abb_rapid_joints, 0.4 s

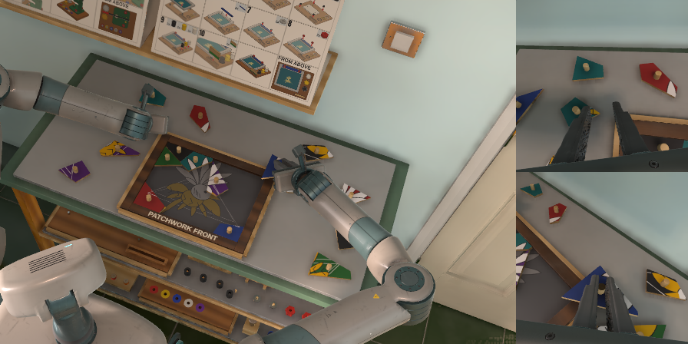R joints 97 48 -110 102 -112 30 31, 755 -181 81, 59 46 -67, 61 -79 0, 12. L joints 110 31 -124 106 56 -64 -78, 747 206 80, 62 15 -77, 24 -97 0, 36. Torso joints 602. Base. Camera -192 -312 1451, 54 11 -83, 34 -93 10
T_ROB_R: MoveAbsJ [97.1,48.2,-109.9,102.3,-112.1,29.6,31.1], vmax, fine, tool0;
T_ROB_R: g_MoveTo 11.7;
T_ROB_L: MoveAbsJ [109.7,30.6,-124.4,106.0,56.1,-64.2,-77.9], vmax, fine, tool0;
T_ROB_L: g_MoveTo 35.6;
Set_torso [601.6];
Set_base [0.0,0.0,0.0];

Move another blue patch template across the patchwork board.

T_ROB_R: MoveAbsJ [99.6,63.1,-113.1,110.6,-92.9,26.6,2.5], vmax, fine, tool0;
T_ROB_R: g_MoveTo 0.0;
T_ROB_L: MoveAbsJ [103.5,30.4,-124.7,89.2,47.8,-54.8,-83.7], vmax, fine, tool0;
